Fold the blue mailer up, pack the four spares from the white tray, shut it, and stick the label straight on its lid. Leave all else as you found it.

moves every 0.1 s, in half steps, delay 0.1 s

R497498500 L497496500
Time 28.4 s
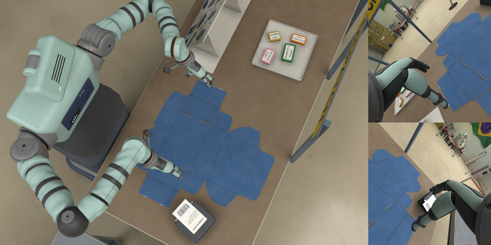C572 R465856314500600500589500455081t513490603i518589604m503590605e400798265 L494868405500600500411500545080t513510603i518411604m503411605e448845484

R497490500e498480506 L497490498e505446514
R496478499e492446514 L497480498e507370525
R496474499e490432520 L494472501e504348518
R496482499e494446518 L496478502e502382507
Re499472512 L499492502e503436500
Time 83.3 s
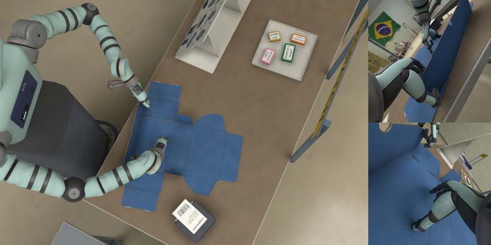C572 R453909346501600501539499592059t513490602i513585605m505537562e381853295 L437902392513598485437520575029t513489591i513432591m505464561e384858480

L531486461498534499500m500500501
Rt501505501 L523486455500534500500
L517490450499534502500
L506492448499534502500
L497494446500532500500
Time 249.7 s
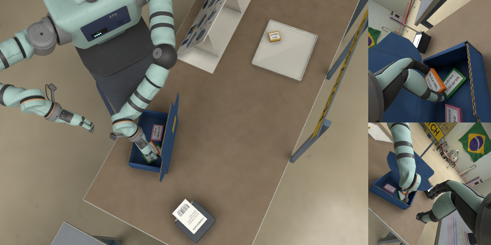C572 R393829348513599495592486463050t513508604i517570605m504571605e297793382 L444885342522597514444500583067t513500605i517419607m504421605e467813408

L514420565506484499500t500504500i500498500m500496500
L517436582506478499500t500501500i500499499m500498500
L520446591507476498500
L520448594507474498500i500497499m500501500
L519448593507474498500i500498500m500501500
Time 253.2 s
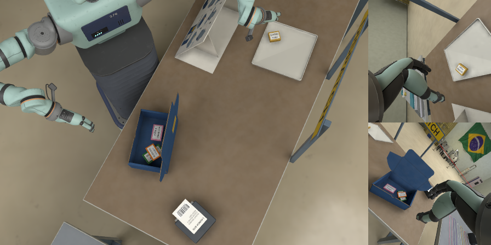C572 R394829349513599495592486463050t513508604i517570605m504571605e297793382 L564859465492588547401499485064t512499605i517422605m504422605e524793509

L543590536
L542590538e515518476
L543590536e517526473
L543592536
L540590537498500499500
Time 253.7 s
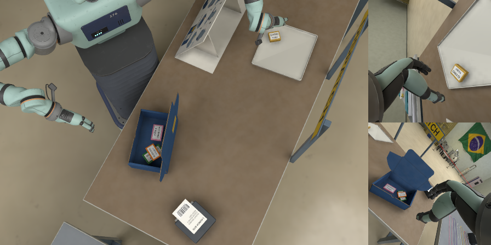C572 R394828349513599495592486463050t513508604i517570605m504571605e297793382 L576884474492588547401499485064t512499605i517422605m504422605e528798501

L527562527
L511524513
hold
hold
hold
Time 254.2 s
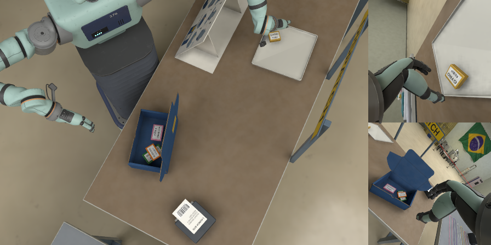C572 R394828349513599495592486463050t513508604i517570605m504571605e297793382 L579893477493588546401500485064t512499605i517422605m504422605e530801498

hold
hold
L498500499
hold
hold
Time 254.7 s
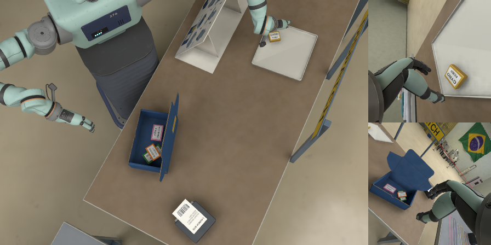C572 R394829349513599495592486463050t513508604i517570605m504571605e297793382 L579893477493588546401500485064t512499605i517422605m504422605e530801498

L497532483t500501500i500501500
L498564469500498500500t500499500m500501500
L499564477t500495500i500504500m500502500
L499546492t500499500i501500500m499500500
L497522500t500497500i500503500m500502500
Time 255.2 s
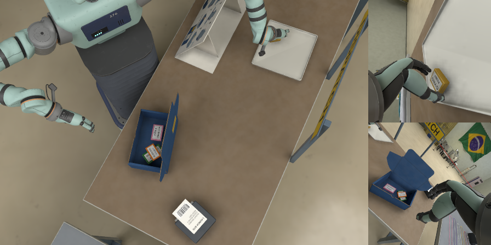C572 R394829348513599495592486463050t513508604i517570605m504571605e297793382 L579907472492588547401499484060t512497605i517424605m504423605e532809487

Lt500501500i500499500m500501500
hold
Lt500499500i500502500m500503500
L498498499t500497500i500504500m500505500
Li500504500m500505500
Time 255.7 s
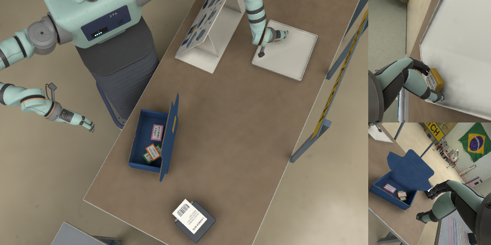C572 R394828349513599495592486463050t513508604i517570605m504571605e297793382 L579907472492588546401500484057t513496605i518426605m504427605e532810487

Lt500497500i500505500m500505500
Lt500497500i500505500m500505500
Lt500497500i500505500m500505500
Lt500497500i500505500m500505500
Lt500502500i500505500m499500500
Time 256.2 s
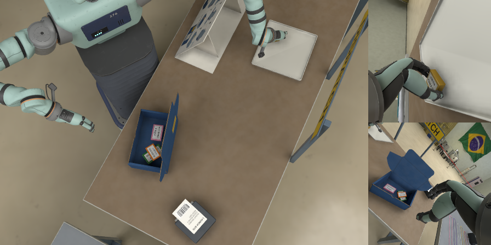C572 R394828349513599495592486463050t513508604i517570605m504571605e297793382 L579907472492588546401500484048t513493605i517432605m504433605e532810487

Lt500501500i501500500m500501500
Lt500496500i500501500
Lt501489499i500503499m500503499
Lt501489499i500505499
L499494502i500506499m500504499
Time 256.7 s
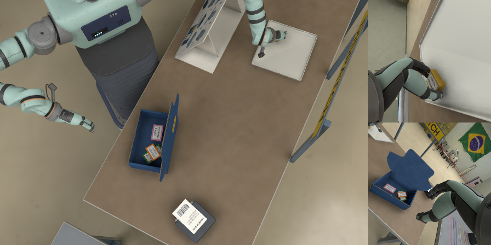C572 R394829349513599495592486463050t513508604i517570605m504571605e297793382 L579907472492588546401500484046t513492605i518433605m503433605e532810487

L499476502t500491499i500507499m500505499
L499458502
L499448502
L497450500
L497470500
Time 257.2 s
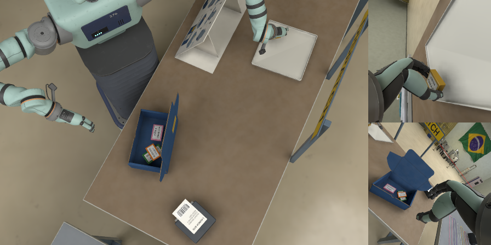C572 R394828349513599495592486463050t513508604i517570605m504571605e297793382 L579898472492588546401500484046t513492604i518434605m503434605e531804492

hold
L500496500
hold
L496490499
L480456490
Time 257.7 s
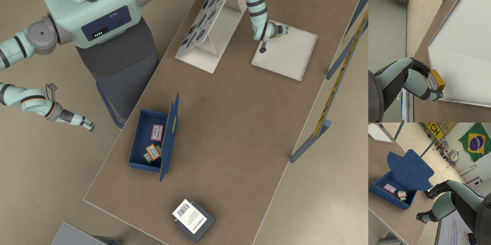C572 R394829348513599495592486463050t513508604i517570605m504571605e297793382 L579896472492588546401500484046t513492604i518434605m503434605e531803493

L464418481
L457402478
L455400477
L455402477
L455402477
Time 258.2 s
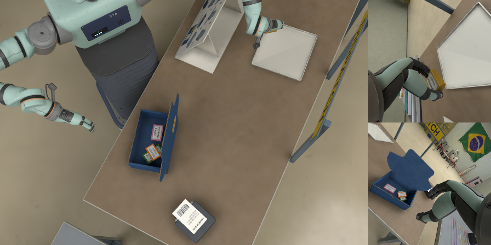C572 R394828349513599495592486463050t513508604i517570605m504571605e297793382 L568872466493589546401500484046t513493604i518434605m503434605e527795504

L456402475
L456402475
L453404473502502501500
L445412470502504501500
L429436461502510501500
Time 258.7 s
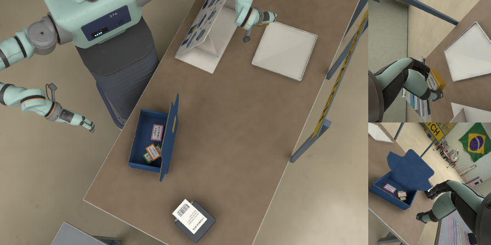C572 R394829349513599495592486463050t513508604i517570605m504571605e297793382 L556847459493589546401500486046t513493604i518434605m503434605e525792508

L415462453502518501500
L407482447500524500500
L403496446500526500500
L403500446502526501500
L403502446502526501500e502464420
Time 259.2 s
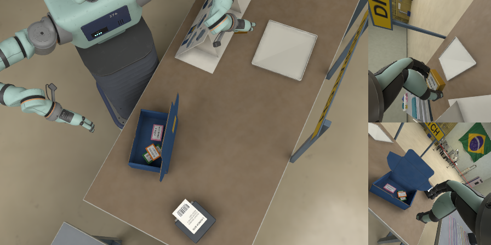C572 R394829348513599495592486463050t513508604i517570605m504571605e297793382 L531843445504588547400501508046t513493604i518434605m503434605e526788496

L403502446499526502500e489448410
L403500449499526502500e478442405
L403500449500526503500t499490500e471448400
L403502449500528503500e459452393
L403502449499528502500
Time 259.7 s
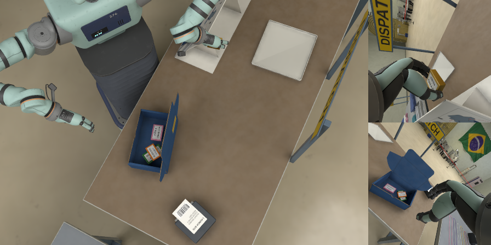C572 R394829348513599495592486463050t513508604i517570605m504571605e297793382 L505844430516588545406500533046t512493604i518434605m503434605e520773470

L403502449499526502500
L402502448499526502500e434468400
L403502446499528502500e427472407
L405502448499528502500e419474418
L405504450500526503500
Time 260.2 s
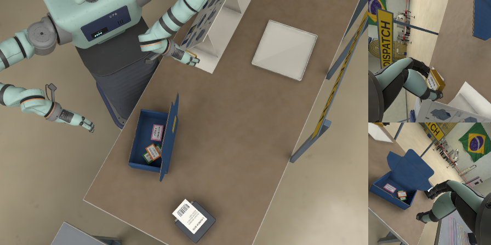C572 R393829348513599495592486463050t513508604i517570605m504571605e297793382 L479845415528588539418501557046t512493605i518434605m503434605e500764444

L406504449500526503500
L408506446499526502500
L420520439499524502500e446532436
L435536433499522502500
L457550427498516503500
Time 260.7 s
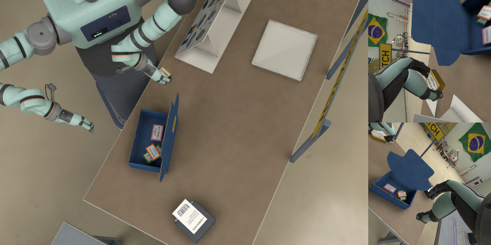C572 R393829348513599495592486463050t513508604i517570605m504571605e297793382 L457850398536588532433500574046t512493605i518434605m503434605e482769426

L475560422498512503500t501490500
L482566423499510502500
L482568423499510502500e490592453
L483568421497510500500
L484568424497510500500
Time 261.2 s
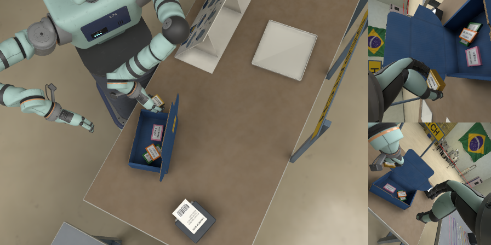C572 R393829348513599495592486463050t513508604i517570605m504571605e297793382 L451868376538588529440500580046t513493605i518434605m503434605e477790413

L485576429497510500500
L488582442497508500500e487608481
L493588462498506503500e489604487
L497592483
L500580497497502500500
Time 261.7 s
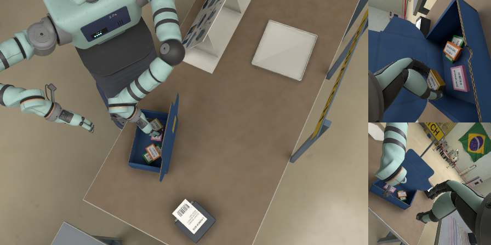C572 R393829348513599495592486463050t513508604i517570605m504571605e297793382 L448891362539588527444499583046t513493605i518434605m503434605e471816408

L500562503
L500544503
L500532503
L500516503
hold
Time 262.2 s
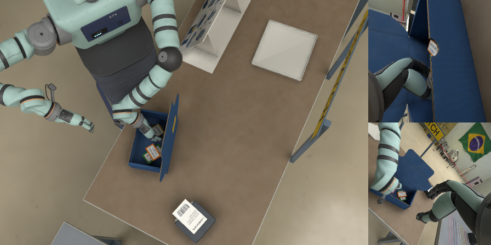C572 R393829348513599495592486463050t513508604i517570605m504571605e297793382 L448904362539588526444500583046t513493605i518434605m503434605e469825409

L500498503
hold
hold
hold
L502496504
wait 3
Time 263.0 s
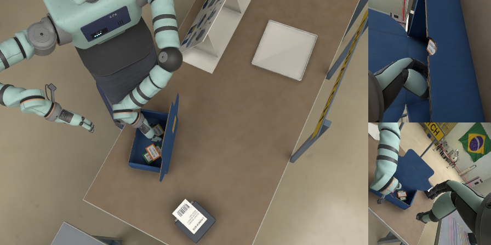C572 R393829348513599495592486463050t513508604i517570605m504571605e297793382 L448904362539588526444500583046t513493605i518434605m503434605e469825409

Lt501495500i499503500m500502500
Lt500499500i500501500m500501500
Lt500501500i500499500m500499500
Lt499502500i500498500m500498500
Lt500502500i500497500m500497500
Lt500502500
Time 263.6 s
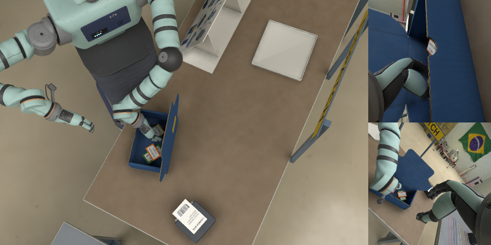C572 R393829348513599495592486463050t513508604i517570605m504571605e297793382 L448904362539588526444500583051t513495605i518432605m503432605e469825409

Li500497500m500497500
L500496503t500500499i500496500m500496500
L500484503t500501500i500494500m500494500
L500464503
L500446503t500502500i500496500m500495500
L500432503t500502500
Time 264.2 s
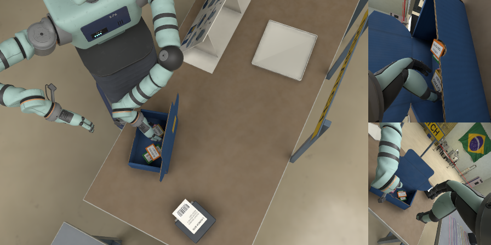C572 R393829348513599495592486463050t513508604i517570605m504571605e297793382 L448897362539588526444500583059t513497605i518425605m503425605e471820408

L500422503i500498500
L500414503
L500432503t500501500
L500468503
hold
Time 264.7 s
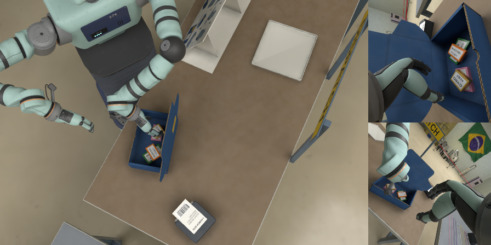C572 R393829348513599495592486463050t513508604i517570605m504571605e297793382 L448880362539588526445500583063t513499605i518423605m503423605e473807409

hold
hold
L502496504
B500498502
B499493507
B497485515
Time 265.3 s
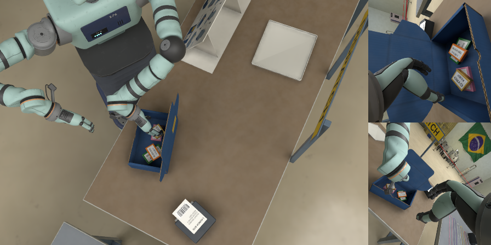C572 R394828348513599495592486463050t513508604i517570605m504571605e296793381 L448880363539588526444500583063t513499605i518423605m503423605e472807409

B496476524
B495468532
B494461539
B493454546
B493448552
